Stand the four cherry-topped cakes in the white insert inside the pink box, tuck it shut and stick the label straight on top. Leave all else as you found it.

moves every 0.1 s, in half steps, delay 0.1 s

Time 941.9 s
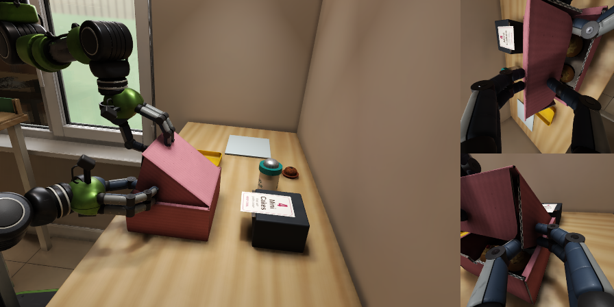C525 R463578361595508529529500404000t500488645i512505645m488505643e352515326 L461562387569572495428569506034t500524644i512473646m488473646e362518433

Rt500508497i500493497m500496498 Lt500501501i500501500m500501500
Rt500509496i500492497m500495498 Lt500502501i500500501
Rt500507497i500494497m500496498 Lt500503501i500499501m500499500
Rt500502499i500498499m500499499
Rt500499500i500501500m500501500
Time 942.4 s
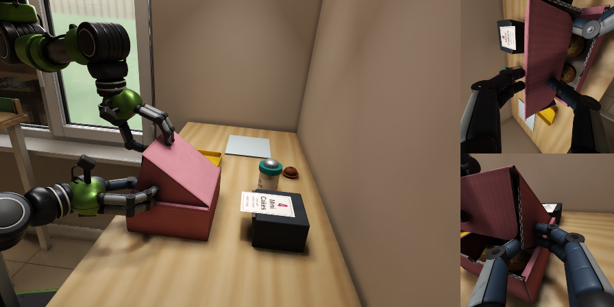C525 R463578361595508529529500404000t500488645i512505645m488505643e352515326 L461562387569572495428569506037t500527645i512472647m488472646e362518433

Rt500498500i500502500m500503500 L500500500
Rt500497500i500504500m500504500 Lt500501500
Rt500496500i500504500m500505500 Lm500499500
Rt500496500i500508501m500509503
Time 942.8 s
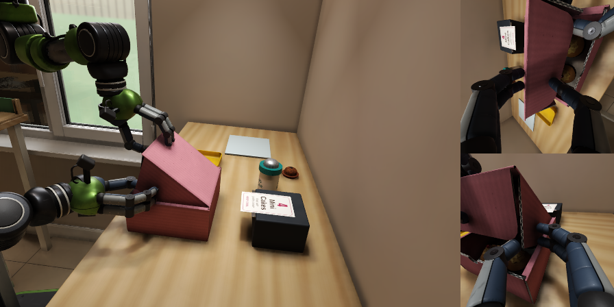C525 R463578361595508529530500404007t500485646i512509645m488508643e352515326 L461562387569572495428569506039t500528645i512472647m488472646e362518433

Rt500497500i500507501m500511504 Lt500501501
Ri500506501m500507503
Rm500502501
R495500502 Li500500499
